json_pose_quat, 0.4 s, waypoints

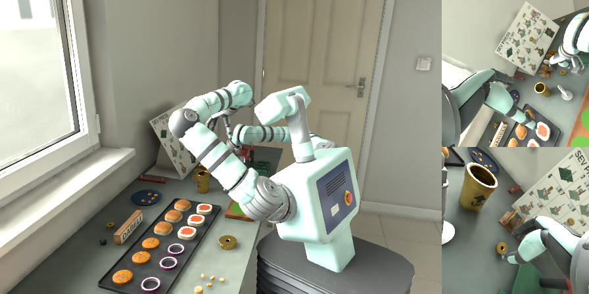R 590 -136 852, -1 0 -100, 91 42 -1, 38, tips 12 14 104, 18 65 105, 3 65 105. L 468 15 1086, 0 0 -100, -100 0 0, 81, tips 13 10 103, 18 -89 104, 3 -90 105. Base. Camera -367 996 1531, 60 -71 -36, -76 -65 1
{"right": {"position": [0.590, -0.136, 0.852], "rotation": [0.004, -0.538, -0.843, 0.001], "gripper": 0.038, "thumb": [0.012, 0.014, 0.104], "index": [0.018, 0.065, 0.105], "middle": [0.003, 0.065, 0.105]}, "left": {"position": [0.468, 0.015, 1.086], "rotation": [0.000, 0.708, -0.707, -0.001], "gripper": 0.081, "thumb": [0.013, 0.010, 0.103], "index": [0.018, -0.089, 0.104], "middle": [0.003, -0.090, 0.105]}, "base": [0.000, 0.000, 0.000]}

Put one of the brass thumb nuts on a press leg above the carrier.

{"right": {"position": [0.589, -0.135, 0.812], "rotation": [0.001, -0.535, -0.845, -0.001], "thumb": [0.013, 0.013, 0.104]}, "left": {"position": [0.468, 0.015, 1.087], "rotation": [0.000, 0.708, -0.707, -0.002]}}
